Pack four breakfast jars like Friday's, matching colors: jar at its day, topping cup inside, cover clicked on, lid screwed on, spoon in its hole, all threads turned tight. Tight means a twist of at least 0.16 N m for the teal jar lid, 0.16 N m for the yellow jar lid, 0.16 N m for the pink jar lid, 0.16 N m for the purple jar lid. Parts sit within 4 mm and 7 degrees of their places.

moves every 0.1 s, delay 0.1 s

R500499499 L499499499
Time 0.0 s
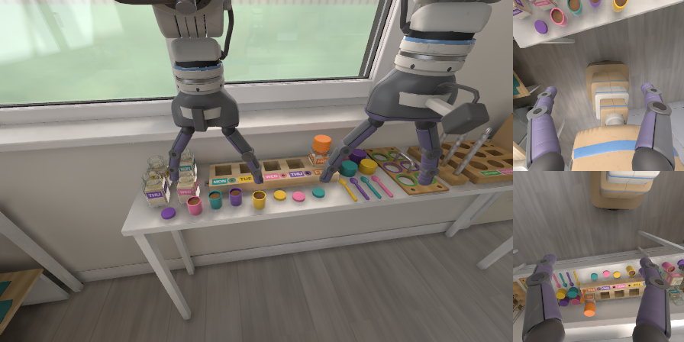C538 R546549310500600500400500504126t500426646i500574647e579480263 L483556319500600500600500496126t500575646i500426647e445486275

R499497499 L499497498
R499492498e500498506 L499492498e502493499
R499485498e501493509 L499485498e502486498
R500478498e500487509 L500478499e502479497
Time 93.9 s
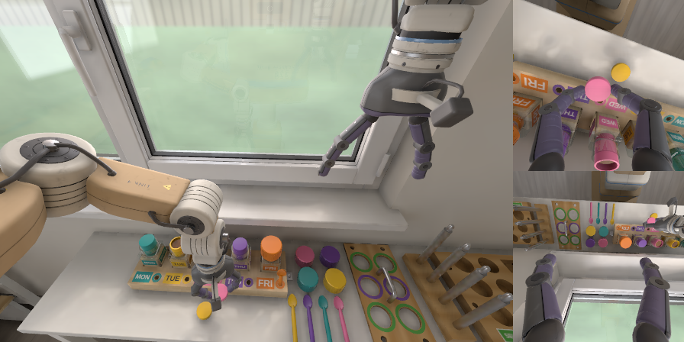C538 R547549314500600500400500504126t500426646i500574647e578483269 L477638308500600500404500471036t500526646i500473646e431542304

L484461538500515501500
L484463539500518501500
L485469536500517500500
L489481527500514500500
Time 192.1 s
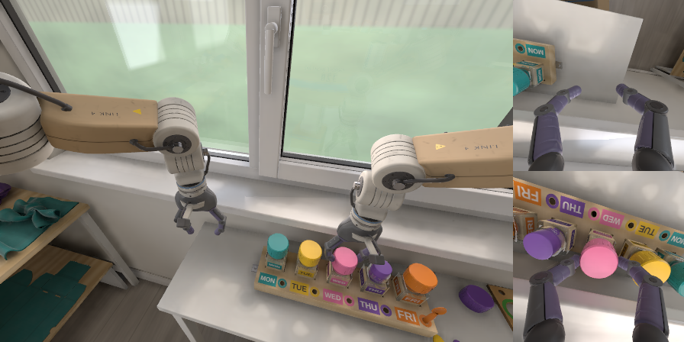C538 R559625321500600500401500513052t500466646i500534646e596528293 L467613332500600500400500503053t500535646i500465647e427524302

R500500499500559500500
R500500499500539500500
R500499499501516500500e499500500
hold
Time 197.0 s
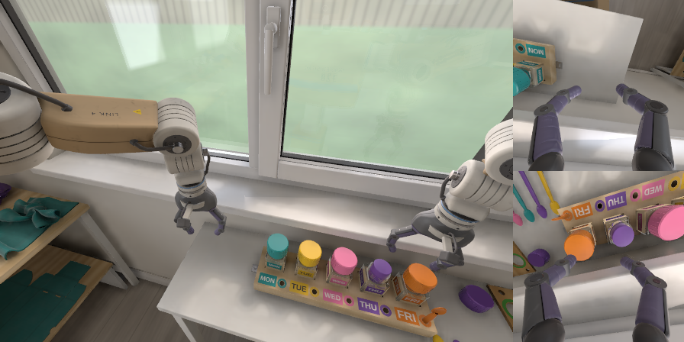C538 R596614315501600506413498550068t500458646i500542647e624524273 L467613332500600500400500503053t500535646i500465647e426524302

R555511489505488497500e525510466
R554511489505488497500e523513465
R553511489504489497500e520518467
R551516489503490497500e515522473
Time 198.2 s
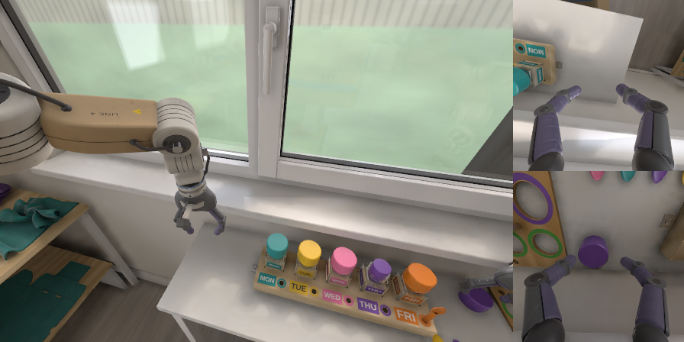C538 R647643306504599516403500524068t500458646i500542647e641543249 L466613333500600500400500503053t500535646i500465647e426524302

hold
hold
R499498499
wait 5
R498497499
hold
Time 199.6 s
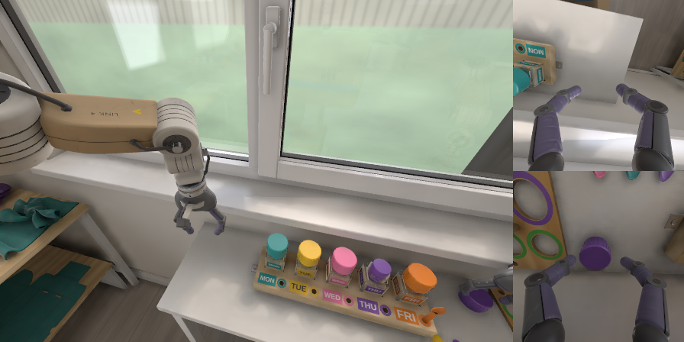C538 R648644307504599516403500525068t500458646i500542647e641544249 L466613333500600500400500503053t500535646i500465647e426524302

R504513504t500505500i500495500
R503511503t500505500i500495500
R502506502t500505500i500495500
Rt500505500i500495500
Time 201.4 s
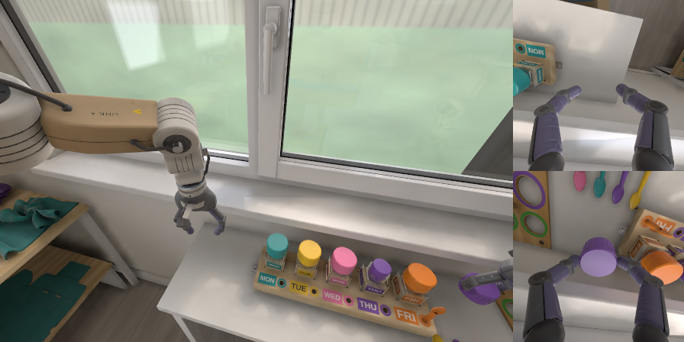C538 R628622302500598518400501496054t500465646i500535646e643539241 L466613333500600500400500503053t500535646i500465647e426524302

R451469507499473501500e492482526
R452470516499473501500e488477534
R454473523499474501500e482473540
R455476526500476500500e478472541
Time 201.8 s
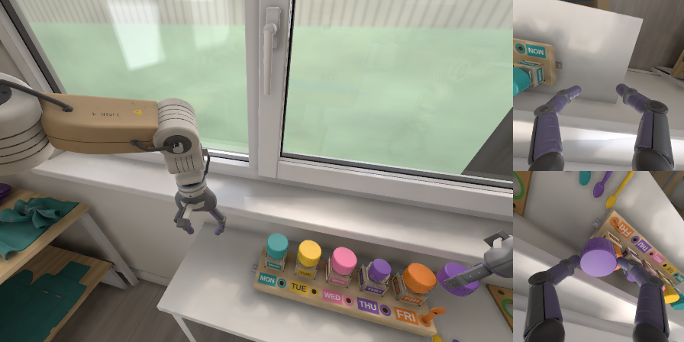C538 R609611304494598517408501460054t500465646i500535646e640533248 L466614333500600500400500503053t500535646i500465647e426525302

R456488524500481500500e476480540
R453501519500486501500
R456515512500493501500
R462521506
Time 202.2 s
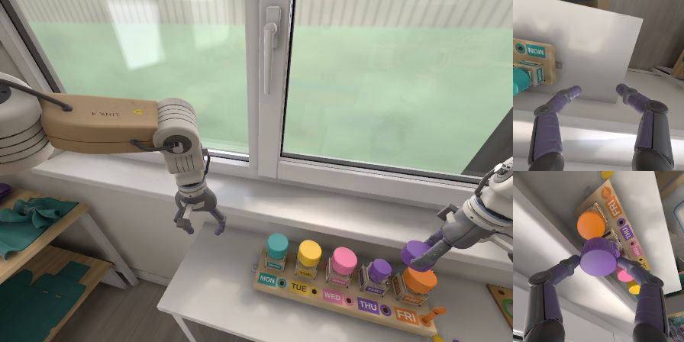C538 R591606314490599513423500436054t500465646i500535646e631524264 L467613333500600500400500503053t500535646i500465647e426524302

R476521501
R487515499
R495508499
hold
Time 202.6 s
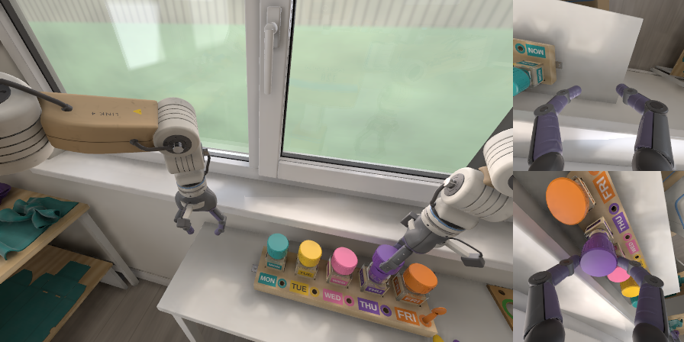C538 R580614315489599513424500435054t500465646i500535646e626527273 L467613332500600500400500504053t500535646i500465647e426524302

hold
hold
hold
R499505499t500506499i500491499
R499513499t500510498i500485497
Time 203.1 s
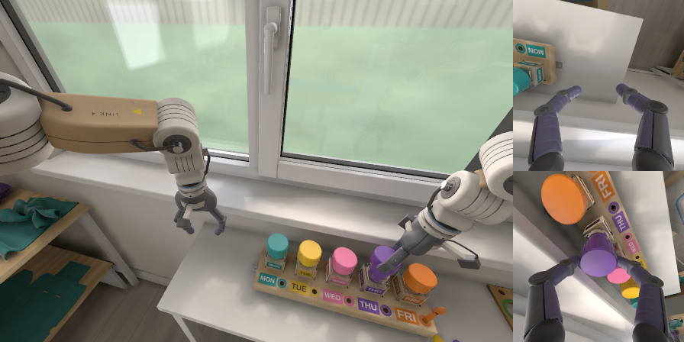C538 R580615316489598513424500435054t500465646i500535646e626528273 L467613332500600500400500503053t500535646i500465647e426524302

R499516498499500499500t500511498i500483497
R499515498t500512498i500483497
R499511499
R499508499t500512498
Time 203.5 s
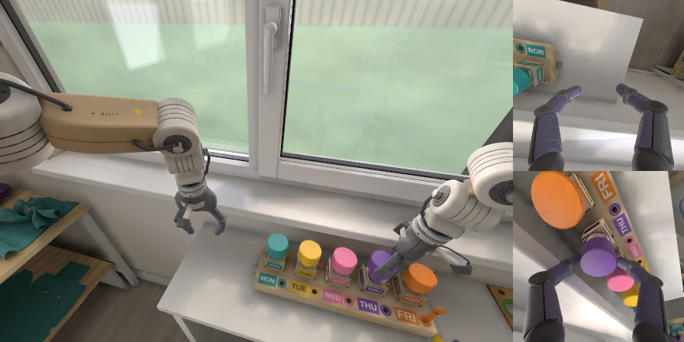C538 R580621316489599513424500435052t500465646i500534646e625531275 L467613332500600500400500503053t500535646i500465647e426524302

R500504498
hold
hold
hold
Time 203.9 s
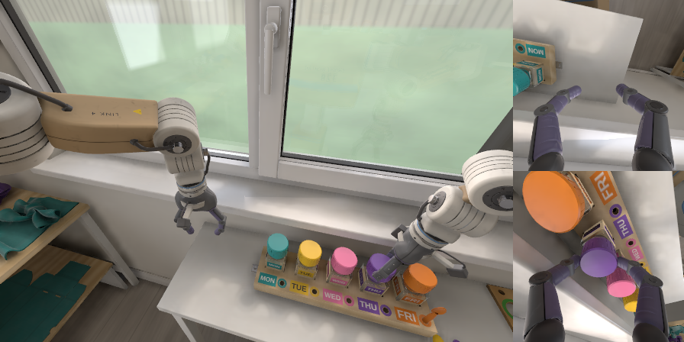C538 R580624315489599513424500435052t500466646i500534646e625533275 L467613333500600500400500503053t500535646i500465647e426524302

R498499499500521500500e496498504
R497499499500542500500
R497499499501554500500
R497499500501555499500
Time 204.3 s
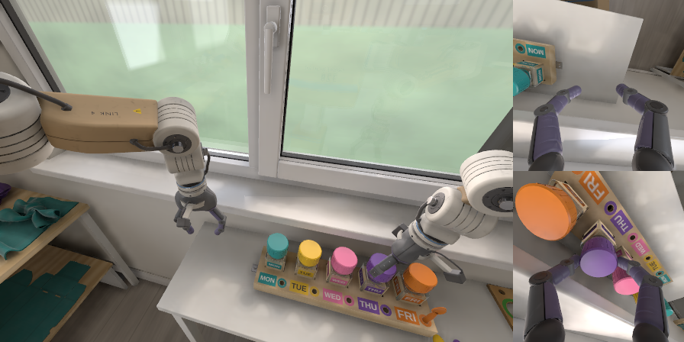C538 R580623315493599515409499458052t500466646i500534646e624532276 L467613333500600500400500503053t500535646i500465647e426524302

R498499500500555499500
R498499500500554500500e478497518
R498500500500555500500e476492518
R498499500500555500500e475491517
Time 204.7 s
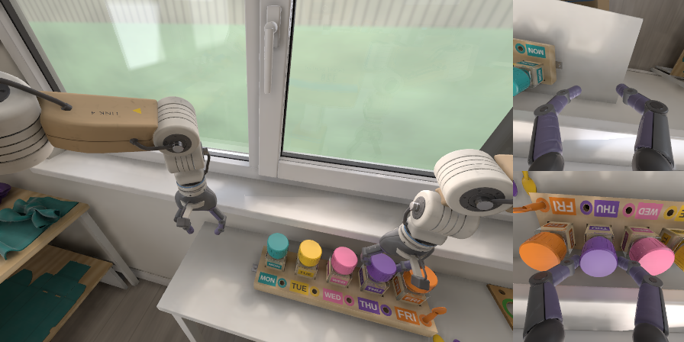C538 R580624316505599516405500533052t500466646i500534646e618532282 L467613333500600500400500503053t500535646i500465647e426524302

R498499501500554500500e475490515
R499499501500551499500
R499499500500532499500
R500499499500514500500
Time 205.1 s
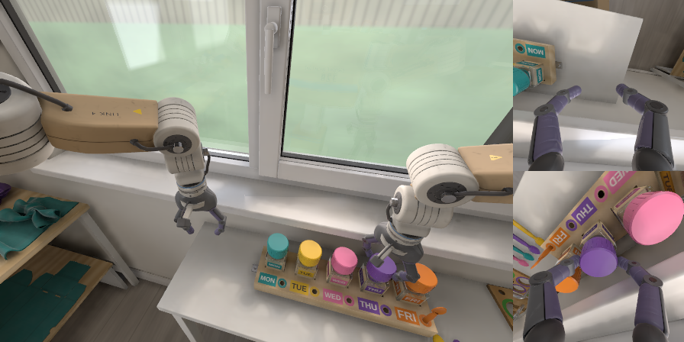C538 R579624316514599508453500588052t500466646i500534646e609529287 L467613333500600500400500503053t500535646i500465647e427524302

hold
hold
hold
Rt500509499i500487498
R500499499500499500500t500503500i500496500
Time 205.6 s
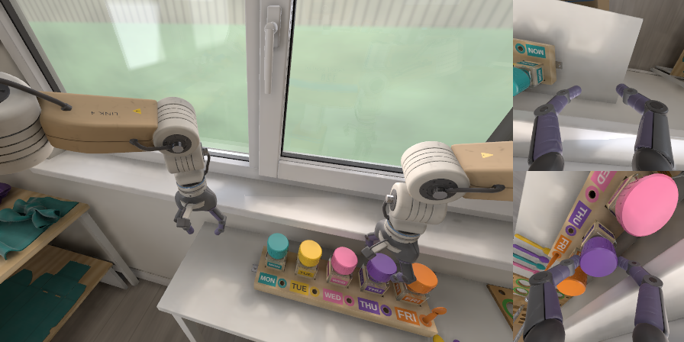C538 R579624316515599506464500593052t500466646i500534646e608529288 L467613332500600500400500503053t500535646i500465647e426524302

R500499499500500500500t500499500i500501500
Rt500497500i500503500
R500499499500493500500t500497500i500503500
R500498498500481501500
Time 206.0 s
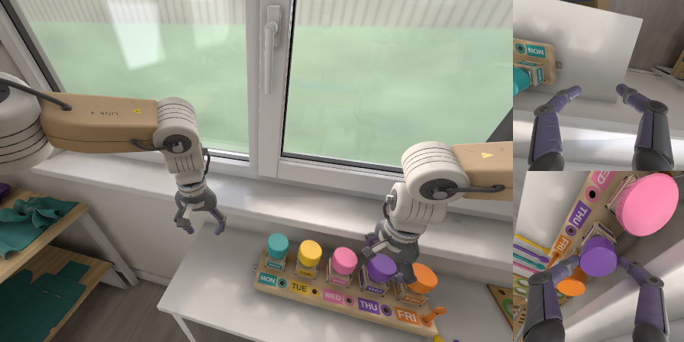C538 R580624316515599506464500593057t500463646i500536647e608529288 L467613332500600500400500503053t500535646i500465647e426524302

R500498498498463503500
R500498498497449504500e515496489
R500498499496443503500
R500498499495442502500
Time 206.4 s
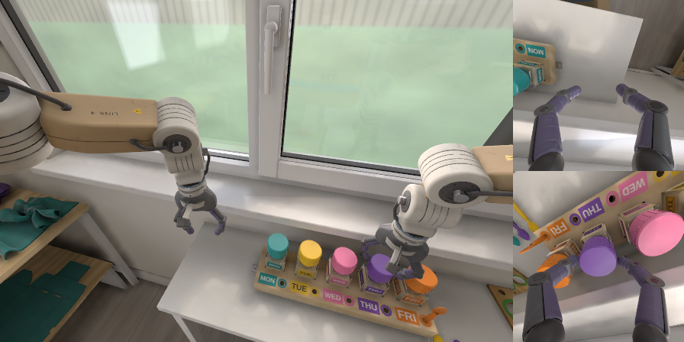C538 R579624316507599509420500559060t500462646i500538647e613528284 L467613332500600500400500503053t500535646i500465647e426524302

R501498499494441501500e505497496
R500498499494441501500t500499500
R500498499494440500500e492493504
R499499499495444499500e491498506
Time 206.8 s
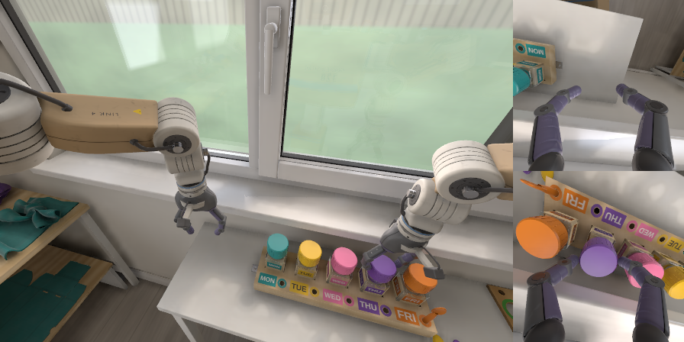C538 R580624316499600504402500481060t500461646i500538647e615527282 L467613332500600500400500503053t500535646i500465647e426524302

R499498500498464499500
R499499499499485499500
hold
hold
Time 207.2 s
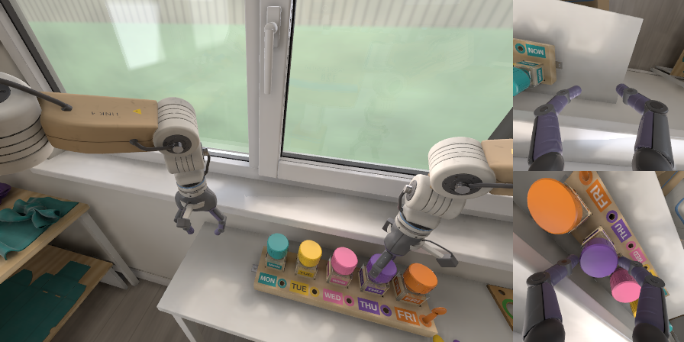C538 R580624316500600500419500442061t500461646i500538647e613526283 L467613332500600500400500504053t500535646i500465647e426524302

R499498498500500500500
hold
Rt500505500i500495500
R500499499500499500500
R500499499500498500500t500505500i500495500
Rt500501500i500498500
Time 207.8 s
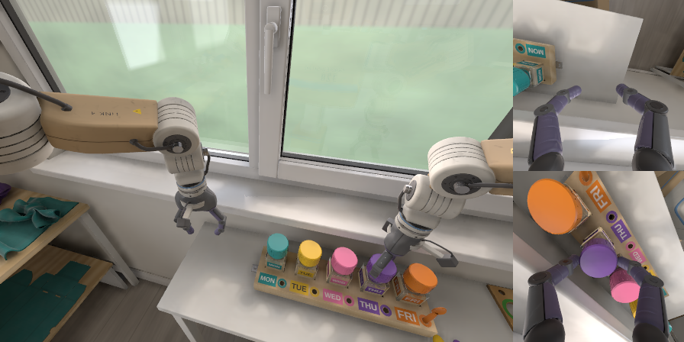C538 R580624316500600500419500442055t500464646i500535647e613526283 L467613332500600500400500503053t500535646i500465647e426524302

Rt500505499i500492499
R499499499501501500500t500509498i500485497
R499499499501515500500t500511498i500482496
R499500499500537500500
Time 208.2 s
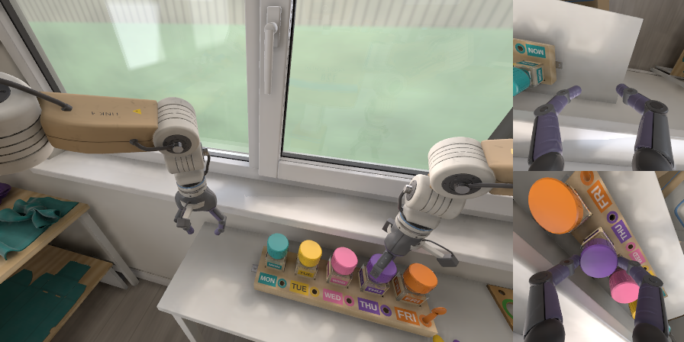C538 R580624316500600500419500441053t500465646i500534647e613526283 L467613332500600500400500503053t500535646i500465647e426524302

R500500499500554500500t500512498i500482496
R500500499500560500500
R500500499500562500500
R500500499500561500500
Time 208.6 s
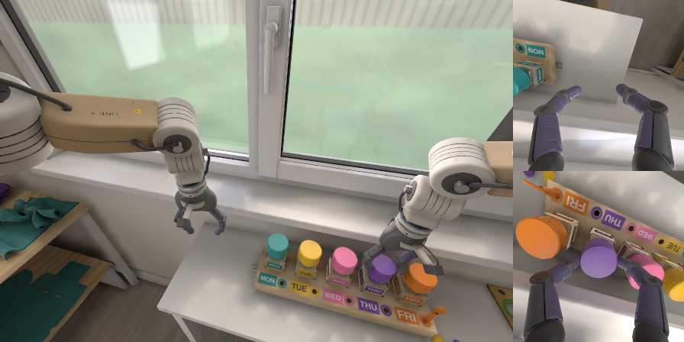C538 R580624316500600500400500502052t500466646i500534646e615529283 L467613332500600500400500503053t500535646i500465647e426524302

R499500499500561500500e498505502
R499500499500562500500
R500499499500549500500
R500499499500526500500
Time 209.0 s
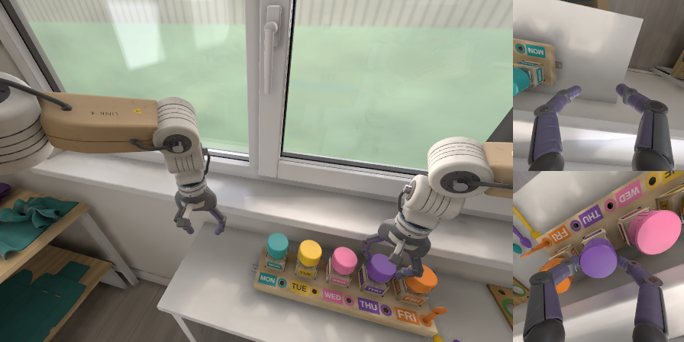C538 R580624316500600500436500577051t500466646i500534646e616532283 L467613333500600500400500503053t500535646i500465647e426524302

hold
hold
hold
Rt500506499i500491499
Rt500499500i500499500
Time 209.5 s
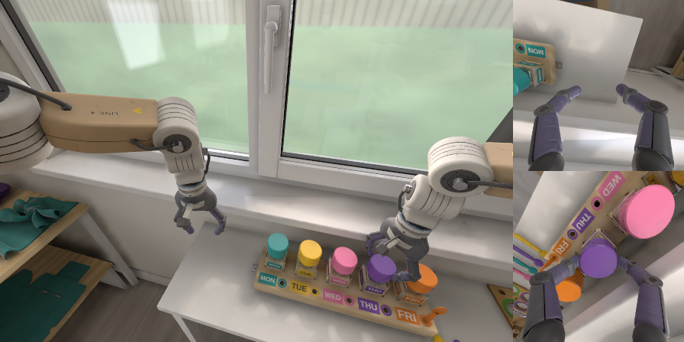C538 R580624316500600500455500589053t500465646i500534647e616533283 L467613332500600500400500503053t500535646i500465647e426524302

Rt500498500i500502500
R500499498500498500500t500496500i500504500
R499498498500480500500
R499498499500458500500
R499498499500443500500
R499498499500439500500e496492502
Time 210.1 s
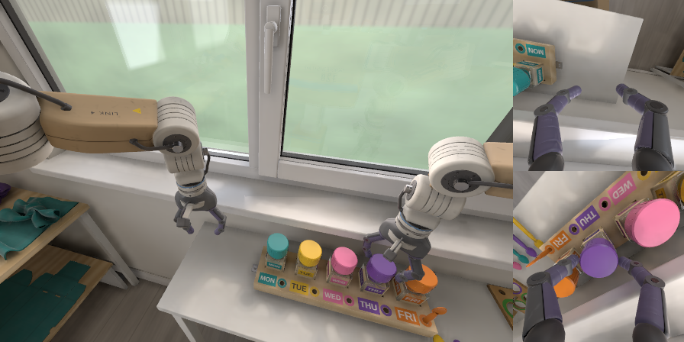C538 R580624316500600500432500573060t500461646i500538647e616532283 L467613332500600500400500503053t500535646i500465647e426524302

R499498498500437500500
R499498499500436500500
R499499499500436500500e493491503
R499498499500440500500
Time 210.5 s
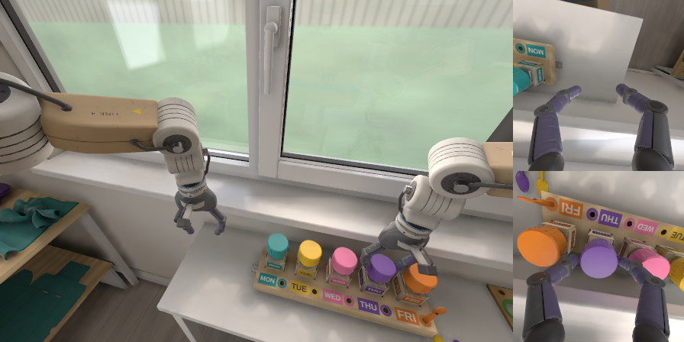C538 R580624316500600500400500495060t500461646i500538647e615529283 L467613332500600500400500503053t500535646i500465647e426524302

R499498498500463500500
R499498499500484500500
hold
hold
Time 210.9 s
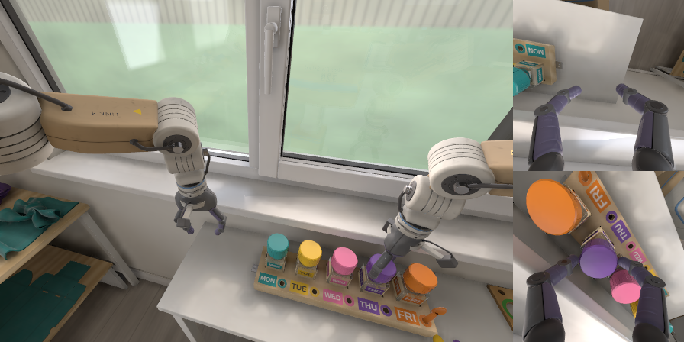C538 R580624316500600500419500442060t500461646i500538647e614527283 L467613332500600500400500503053t500535646i500465647e426524302

hold
R499499498
Rt500505500i500495500
R499499499501499500500
Rt500505500i500495500
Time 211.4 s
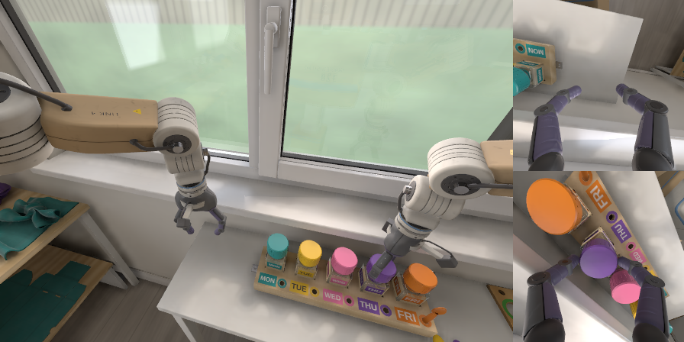C538 R580624316500600500419500442056t500463646i500536647e614527283 L467613332500600500400500503053t500535646i500465647e426524302

R500498499500498500500t500502500i500497500
R499498499500499499500t500506499i500491499
R499499499500501499500t500510498i500484497
R499499499500515500500t500511498i500482496
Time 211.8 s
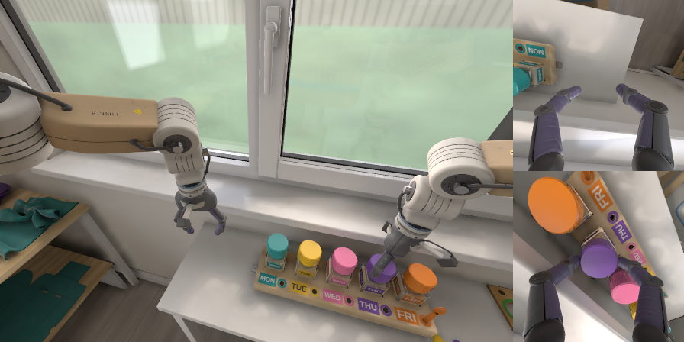C538 R580624316500600500420501440053t500465646i500535647e613527283 L467613332500600500400500503053t500535646i500465647e426524302

R499500499500538500500t500512497i500482496
R499500499501555500500i500482496
R499500499501560500500
R500500499501561500500t500512498e500506501
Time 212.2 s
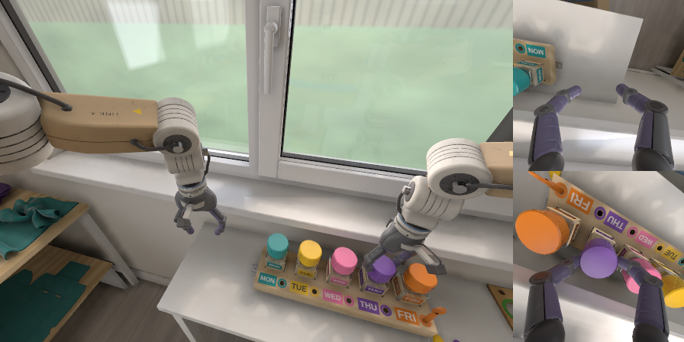C538 R580625316500600500400500491052t500466646i500534646e614529284 L467613332500600500400500503053t500535646i500465647e426524302

R500499499500562500500
R499499499500561500500
R499500499500561500500
R500499499501549500500
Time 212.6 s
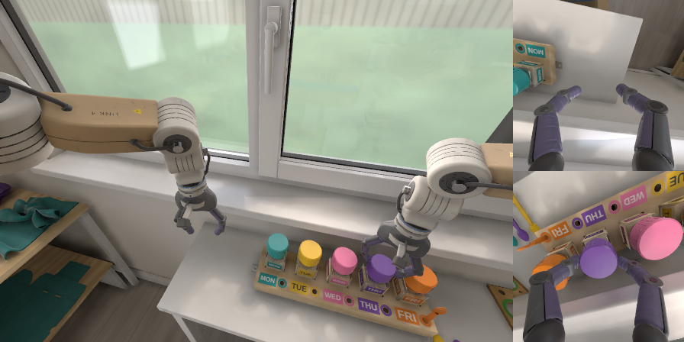C538 R580625316500600500429500570052t500466646i500534646e615532283 L467613332500600500400500503053t500535646i500465647e426524302

R500499499501526500500
hold
hold
hold
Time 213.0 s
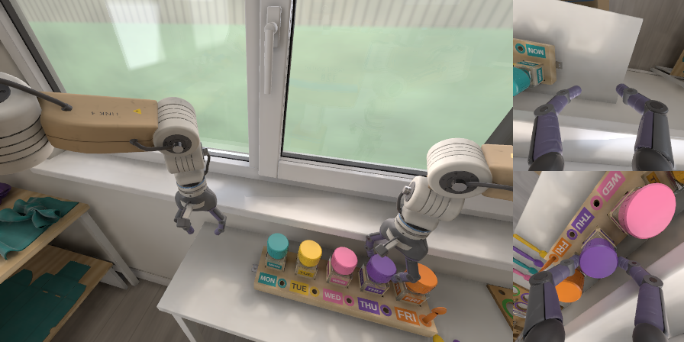C538 R580625316500600500456500590052t500466646i500534646e616534283 L467613333500600500400500503053t500535646i500465647e426524302

R499499499500499500500t500506499i500491499
Rt500499500i500499500
R500499499500500500500t500498500i500502500
R500498499500498500500t500497500i500504500
R500498499500479500500i500503500e498494501
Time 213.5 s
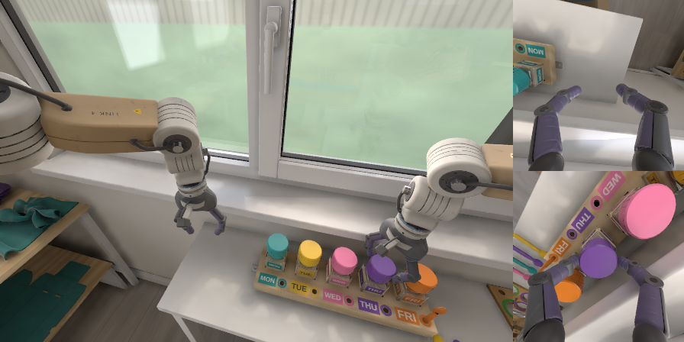C538 R580625316500600500455500589056t500463646i500536646e616534283 L467613332500600500400500503053t500535646i500465647e426524302

R499498499500457500500
R498498499500443500500t500499500
R499498498500439500500
R499498499500437500500e495491502
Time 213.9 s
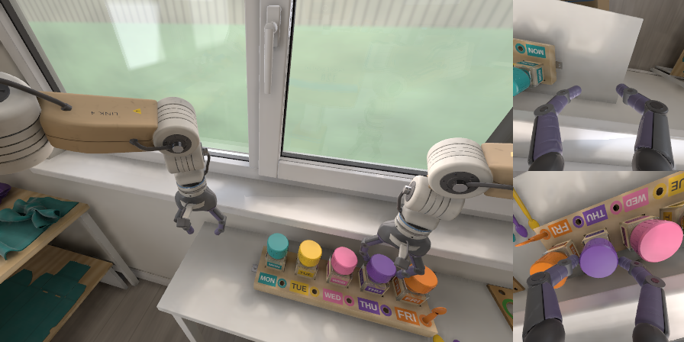C538 R580625316500600500413500549060t500462646i500538646e615531283 L467613332500600500400500503053t500535646i500465647e426524302

R499498499500435500500
R499498499500437500500
R499499498500441499500
R499499499500462499500
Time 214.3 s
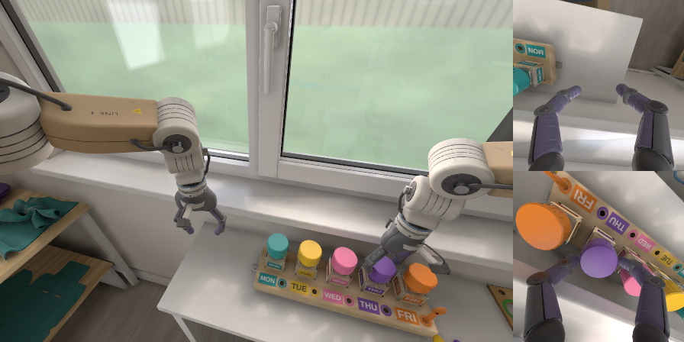C538 R580624316500600500407500463060t500461646i500538646e614528283 L467613332500600500400500503053t500535646i500465647e426524302

R499498499500484500500
hold
R499498498500500500500
hold
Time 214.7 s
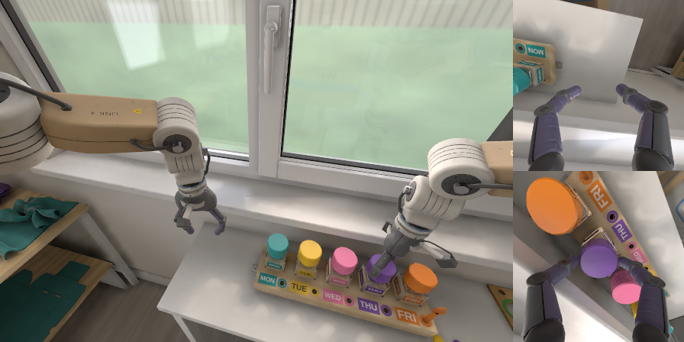C538 R580624316500600500419500442060t500461646i500538646e614527283 L467613332500600500400500503053t500535646i500465647e426524302

R499499499
Rt500505500i500495500
R499499499500499500500
Rt500505500i500495500
R500498499500498500500t500502500i500497500
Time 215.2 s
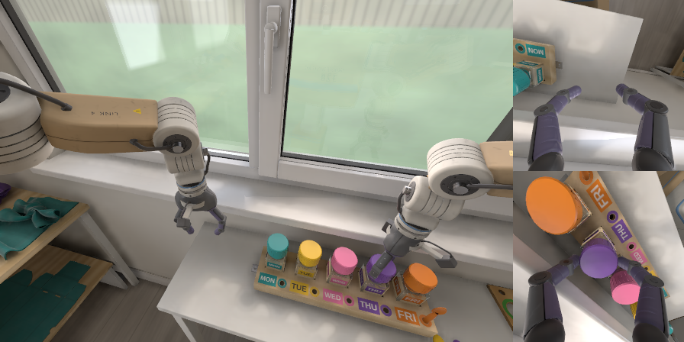C538 R580625316500600500419500441055t500464646i500536647e614528283 L467613332500600500400500503053t500535646i500465647e426524302

R500498499500499500500t500506499i500491499
R499498499500501500500t500510498i500484497
R499499499500515500500t500511498i500482496
R499500499501537500500t500512498i500481496e498504502
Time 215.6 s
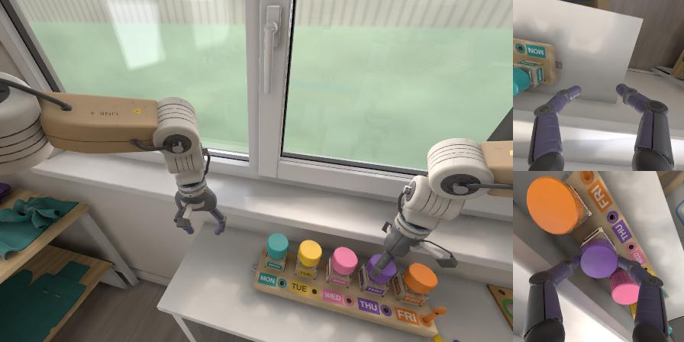C538 R580625316500600500418500442053t500466646i500535647e614528283 L467613332500600500400500503053t500535646i500465647e426524302

R500500499501554500500i500482496
R500500499500560500500
R499500499500562500500
R499499499500562500500e501507501
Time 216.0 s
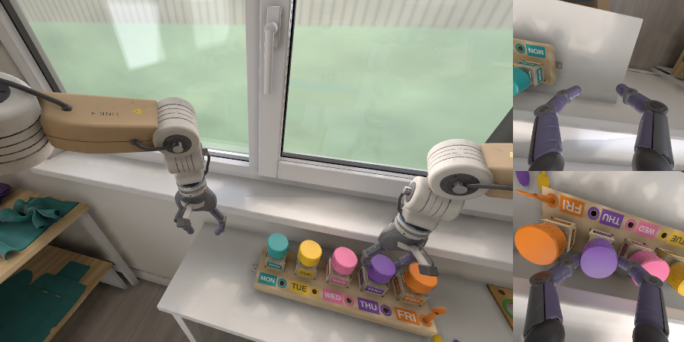C538 R580625316500600500401500513052t500466646i500534646e615530283 L467613333500600500400500503053t500535646i500465647e426524302

R499500499500562500500
R500500499500562500500
R500500499501549500500
R500499499501525500500
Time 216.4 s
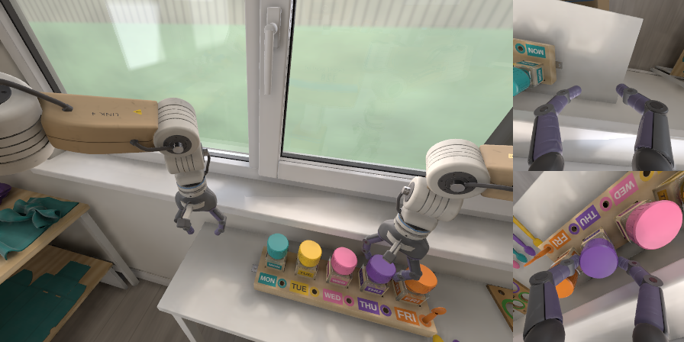C538 R580625316500600500444500583052t500466646i500534646e616533283 L467614333500600500400500503053t500535646i500465647e426524302

hold
hold
hold
R499499499500499500500t500506499i500491499
Rt500499500i500499500
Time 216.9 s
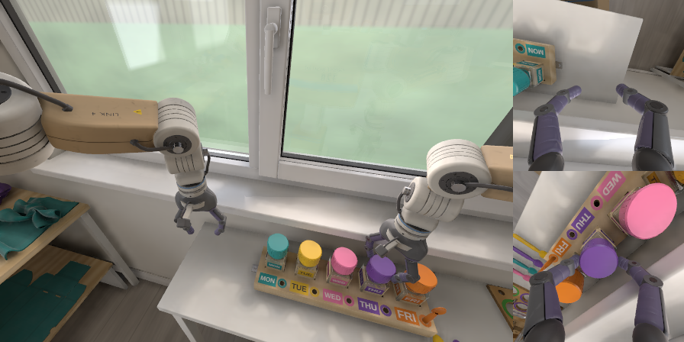C538 R580625316500600500455500589052t500466646i500534646e616534283 L467614333500600500400500503053t500535646i500465647e426524302

R499499499500500500500t500498500i500502500
R500498499500499500500t500497500i500504500
R500498499500485500500
R499498499500467500500i500502500e496494502
R499499498500451500500t500499500
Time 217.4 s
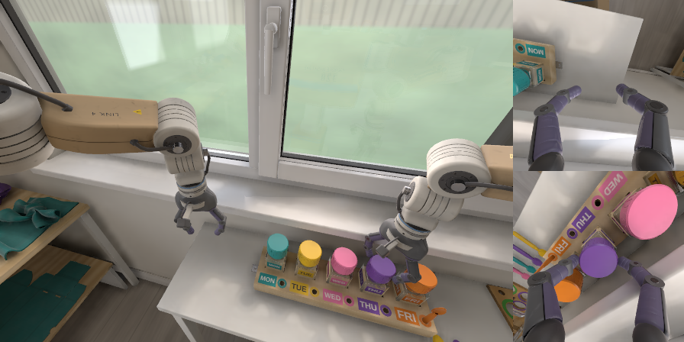C538 R580625316500600500449500586059t500462646i500538647e616534283 L467614332500600500400500503053t500535646i500465647e426524302

R499498498500441500500
R499498499500437500500e496493502
R499498499500437500500
R499498499500436499500
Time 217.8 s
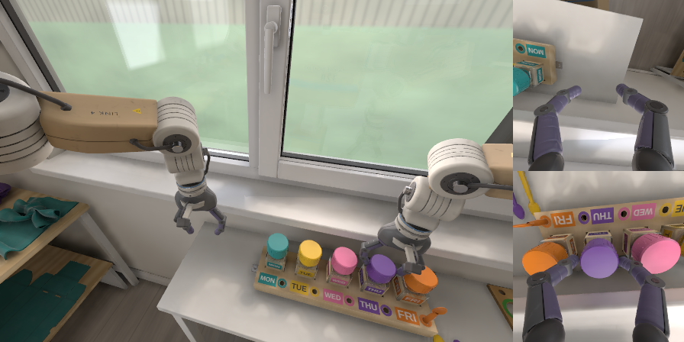C538 R580625316500600500404500526060t500461646i500538646e615531283 L467613332500600500400500503053t500535646i500465647e426524302

R499499499500441499500e494492503
R499498499500463500500
R499498499500485500500
hold
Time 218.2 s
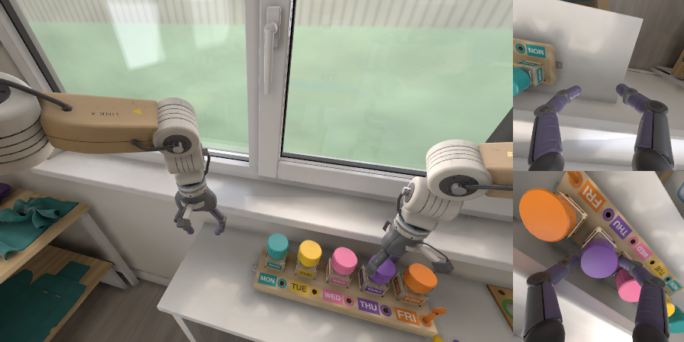C538 R580625316500600500412500452060t500461646i500538646e614528284 L467613332500600500400500503053t500535646i500465647e426524302

hold
R499498498500500500500t500505500i500495500
R499498498500499500500
R499498499500498500500t500505500i500495500
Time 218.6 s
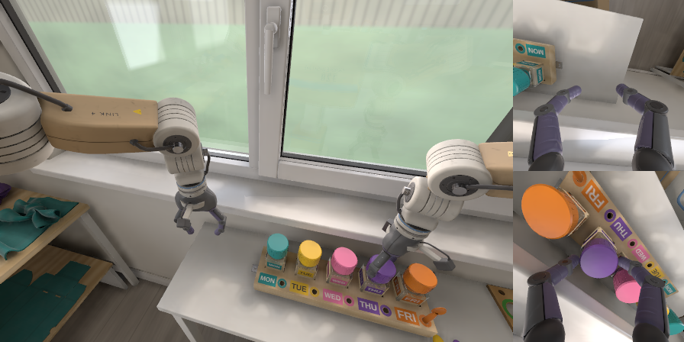C538 R580625316500600500414500450056t500464646i500536647e614528284 L467613332500600500400500503053t500535646i500465647e426524302

R499499499t500502500i500498500
R499499499500500500500t500506499i500491499
R499499499500505500500t500510498i500484497
R499499499500523500500t500512497i500482496
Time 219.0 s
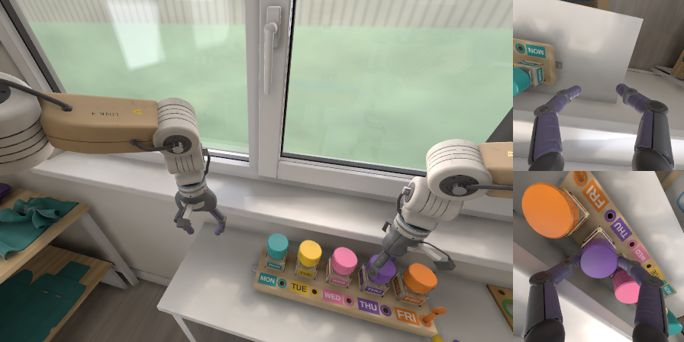C538 R580625316500600500414500449053t500465646i500535647e614528284 L467613332500600500400500503053t500535646i500465647e426524302

R499500499500542500500t500512497i500482496
R500500499501553500500
R500499499501554500500t500512498e501505500
R499499499500555500500
